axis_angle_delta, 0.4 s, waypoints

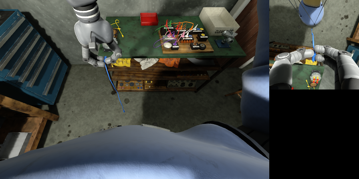R 423 121 1156, 0 1 -100, -9 100 1, 0, tips 0 -12 159, 15 9 160, -15 13 161. Base. Head 0 62. Camera 120 -2 1488, 47 0 -88, 0 -100 0

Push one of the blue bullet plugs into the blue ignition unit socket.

position: 0.0 0.0 4.0; gripper: 0.0; thumb: 0.0 0.5 -0.3; index: 0.0 -0.3 -0.2; middle: 0.0 -0.7 -0.3
base: 0.0 0.0 0.0
